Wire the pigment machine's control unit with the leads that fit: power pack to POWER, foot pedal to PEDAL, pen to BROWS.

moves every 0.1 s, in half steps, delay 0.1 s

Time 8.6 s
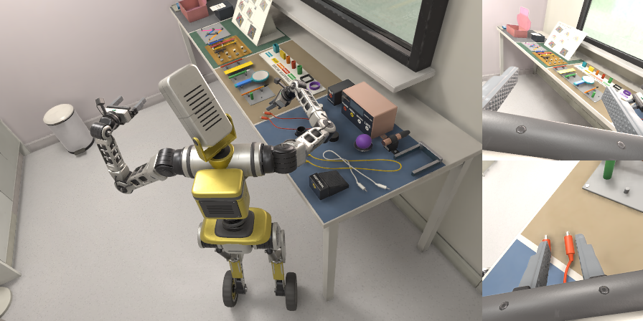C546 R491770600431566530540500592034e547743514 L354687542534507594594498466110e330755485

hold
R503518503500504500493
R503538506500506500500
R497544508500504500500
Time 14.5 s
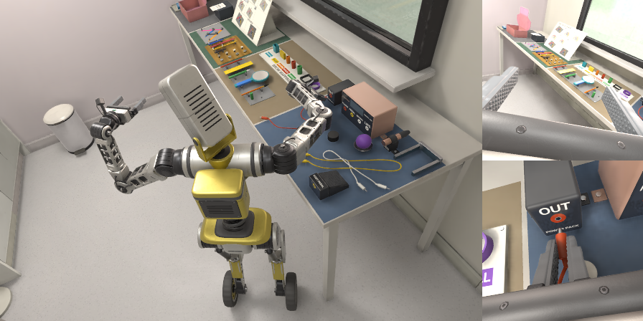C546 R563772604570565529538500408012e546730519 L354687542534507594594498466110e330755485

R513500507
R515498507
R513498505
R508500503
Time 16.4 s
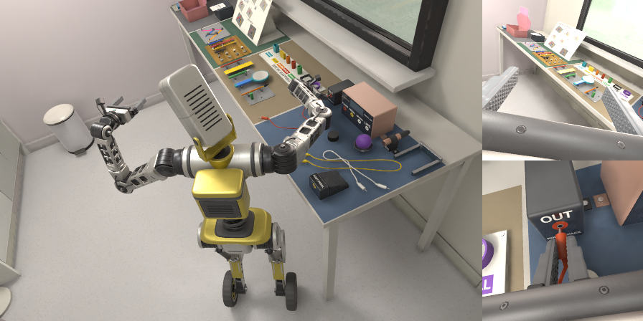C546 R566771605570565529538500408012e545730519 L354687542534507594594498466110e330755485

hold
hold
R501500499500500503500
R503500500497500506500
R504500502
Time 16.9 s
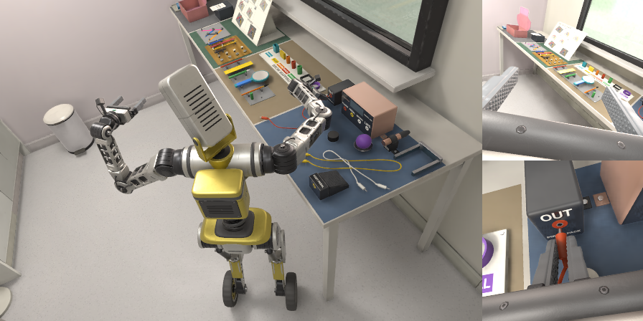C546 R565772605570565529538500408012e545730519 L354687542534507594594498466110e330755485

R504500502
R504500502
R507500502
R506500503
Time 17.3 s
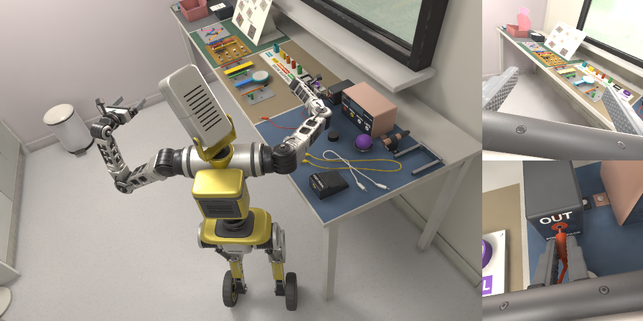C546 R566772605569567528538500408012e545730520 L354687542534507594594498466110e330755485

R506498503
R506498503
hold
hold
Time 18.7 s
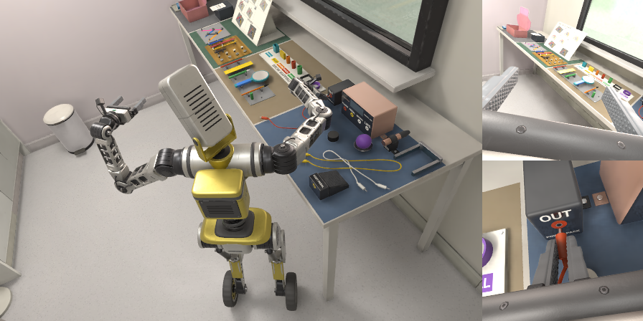C546 R565771605569567528538500408012e545730519 L354687542534507594594498466110e330755485

R501500501501500499500
R503500503503500497500
R504500502502500496500
hold
R501500501
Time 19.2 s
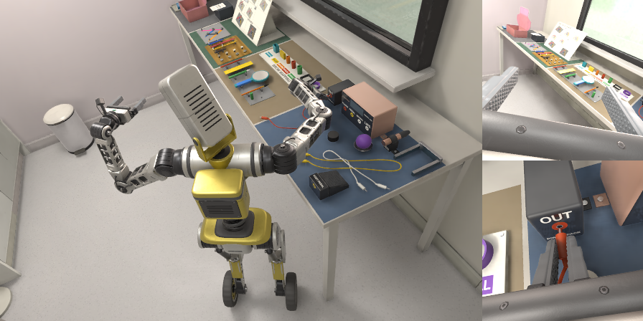C546 R566771605570565529538500408012e545730519 L354687542534507594594498466110e330755485

hold
hold
hold
R503500500
R504500502
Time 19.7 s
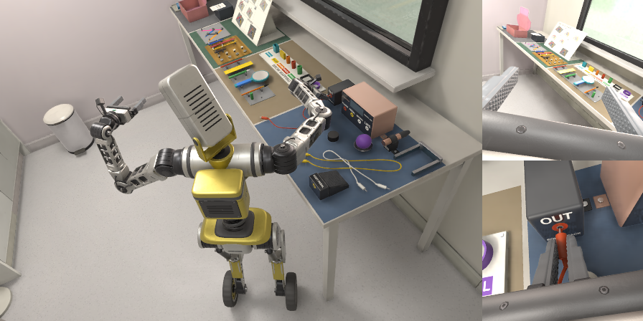C546 R566771605570565529538500408012e545730520 L354687542534507594594498466110e330755485

R506500503
R506498503
hold
R506500500501500499500
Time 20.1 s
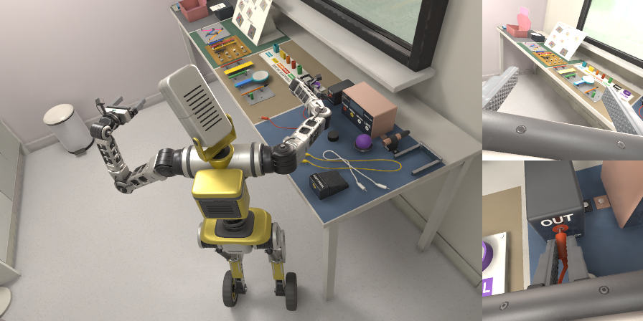C546 R567771606570565529538500408012e545730520 L354687541534507594594498466110e330755485

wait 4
R508500500
hold
hold
R511500500
R513500502
R518500502
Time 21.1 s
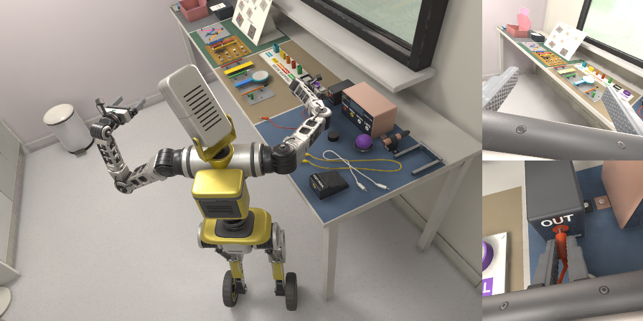C546 R567771606570565529539500408012e545730519 L354687541534507594594498466110e330755485

R524500505
R524500505
hold
hold
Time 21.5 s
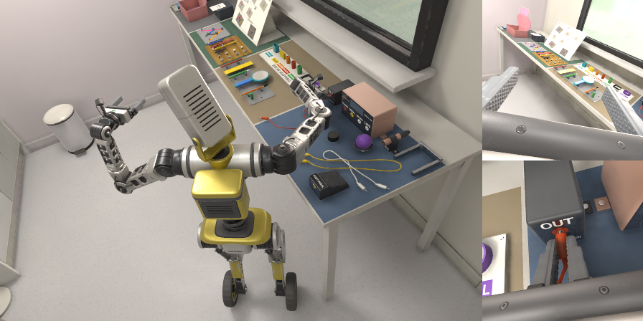C546 R568771606569566529539500408012e545730520 L353687541534507594594498466110e330755485

R527500508
R534500512
hold
R532502511
hold
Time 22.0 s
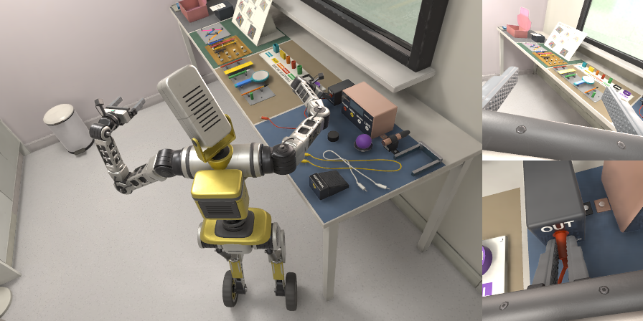C546 R569771606569567528538499408012e544729520 L353687541534507594594498466110e330755485

hold
R514502503
R506500500
R501500499
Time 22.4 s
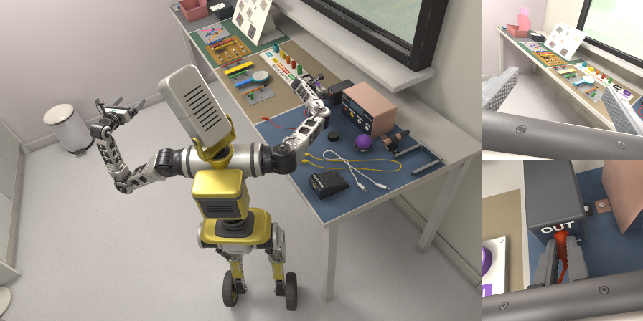C546 R569771606570566529538500408012e544730520 L354687542534507594594498466110e330755485

R499500499
hold
R497500497
hold
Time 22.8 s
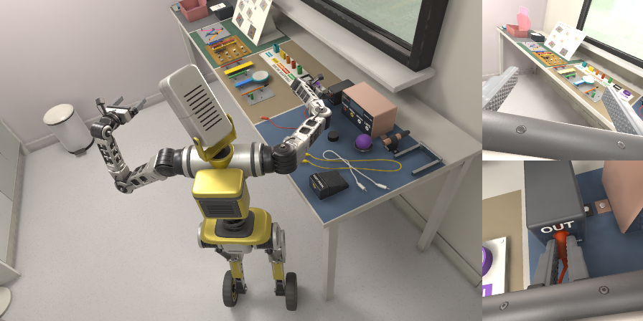C546 R569771606570565529538500408012e545730520 L354687542534507594594498466110e330755485

R497500497
R497500497500500500514
hold
hold
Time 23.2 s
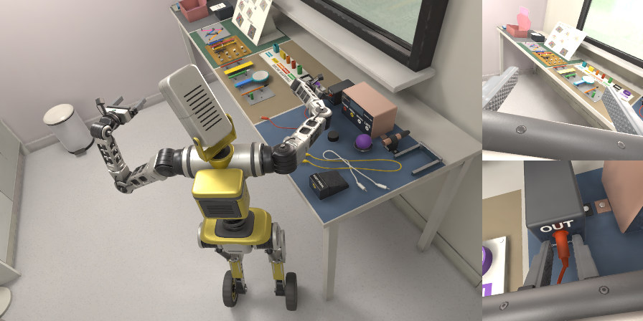C546 R569771606570565530539500408026e545730519 L354687542534507594594498466110e330755485

hold
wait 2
R493480498500498500508
R486462497500492500500
R484460498500480500500
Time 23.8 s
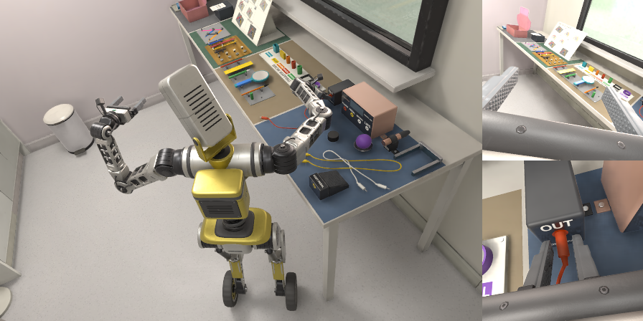C546 R568770606570565530539500408029e546729519 L354687542534507594594498466110e330755485

R486468500499470501500
R484476501499464501500
R479482501500464500500
R472488499500464500500
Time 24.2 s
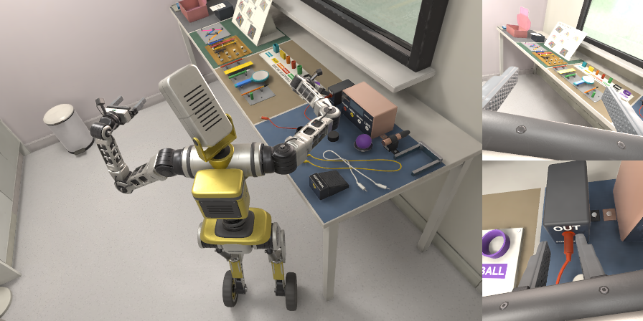C546 R565762606562565543557500418034e554726513 L354687542534507594594498466110e330755485

R466492496500464500500
R459496495500464500500
R452500493500464500500
R449502493500464500500
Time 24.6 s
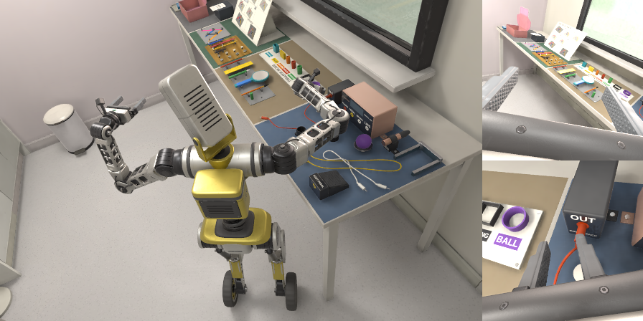C546 R557760605548565559577500437034e560726507 L354687542534507594594498466110e330755485

R449502493500466500500
R451502492499466501500
R454504492499464501500
R456504492501464501500
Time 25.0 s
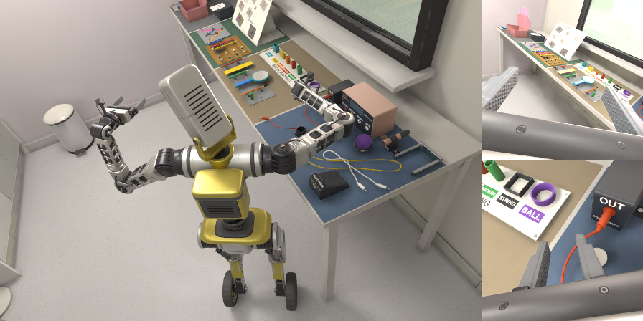C546 R546761603531565569592500460034e564726502 L354687542534507594594498466110e330755485

R455504493500464500500
R455502493500464500500
R455502490500464500500e510492485
R456504489500464500500
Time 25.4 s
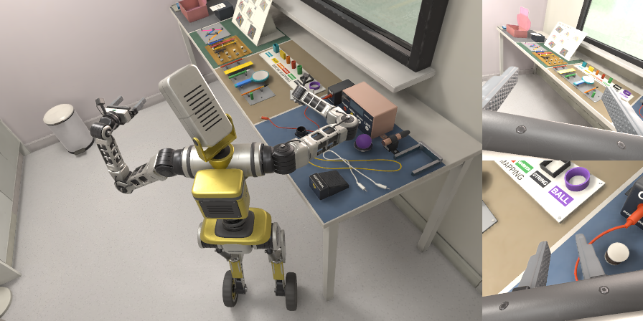C546 R535761601510565575599500487034e567726498 L354687542534507594594498466110e330755485

R455502490500464500500
R455504490499466501500
R454504489499466501500
R455504488500464500500
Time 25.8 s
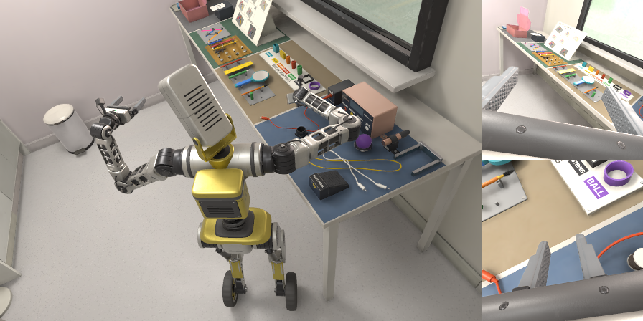C546 R526762599490565575599500514034e568725496 L354687542534507594594498466110e330755485

R455504488500464500500
R455504488500464500500
R455504488500464500500
R454502486500464500500
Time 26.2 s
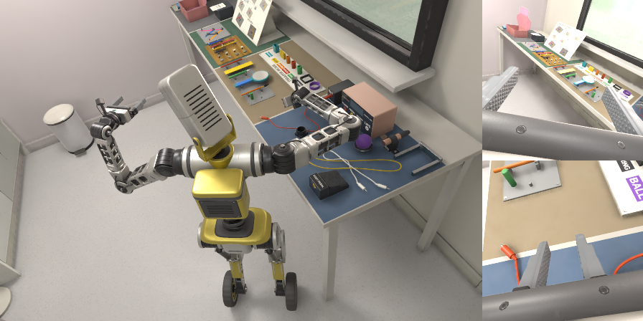C546 R515763596470565569592500540034e568726495 L354687542534507594594498466110e330755485

R449502485500464500500
R445504483500464500500
R444508482500464500500
R451508483499464499500
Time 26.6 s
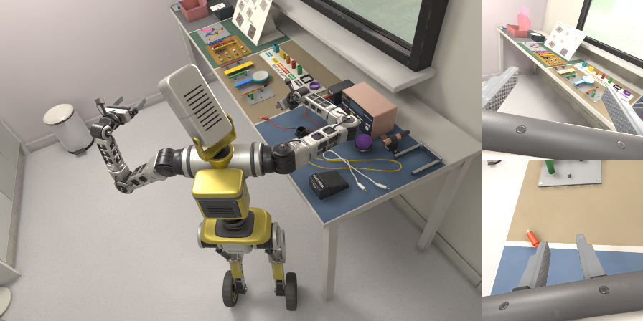C546 R504764593452565558577500564034e566727498 L354687542534507594594498466110e330755485

R461508488499464499500e485506519
R471508489500464500500
R479508492500464500500
R486518497500474500500
